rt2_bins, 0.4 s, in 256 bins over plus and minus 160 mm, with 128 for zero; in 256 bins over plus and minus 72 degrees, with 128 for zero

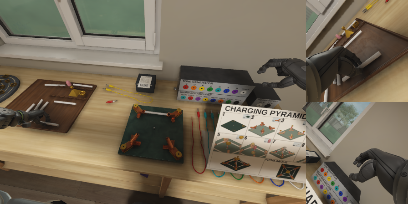R 511 -288 371, 58 27 -77, 70 32 64, 28, tips 13 19 105, 20 59 105, 5 60 105, -8 34 55, -18 33 50. L 444 639 21, 0 0 -100, -100 0 0, 8, tips 13 -29 105, 20 -49 106, 6 -49 105, -8 -34 53, -18 -33 48. Base. Head 8 48. Camera 130 12 629, 66 9 -74, 14 -99 0

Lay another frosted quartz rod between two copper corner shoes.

0 128 128 128 128 128 128 166 128 128 128 128 128 128 128 128 128 128 128 128 128 128 128 128 128 141 128 128 128 255 128 128 128 128 128 128 128 128 128 128 128 127 127 128 127 128 128 128 128 128
